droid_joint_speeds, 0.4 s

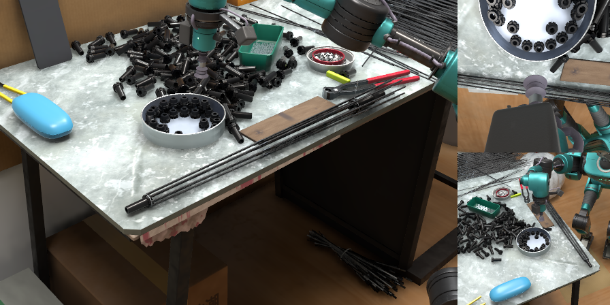R joints 158 20 -91 31 -84 106 -142, 664 -181 813, 9 2 -100, -44 -90 -5, 40. Torso joints 87. Camera 549 895 1344, 5 -84 -54, -100 -7 1

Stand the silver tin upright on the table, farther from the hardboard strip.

[-0.21, 0.00, -0.03, -0.24, -0.06, -0.23, -0.12, 0.00, 0.000]
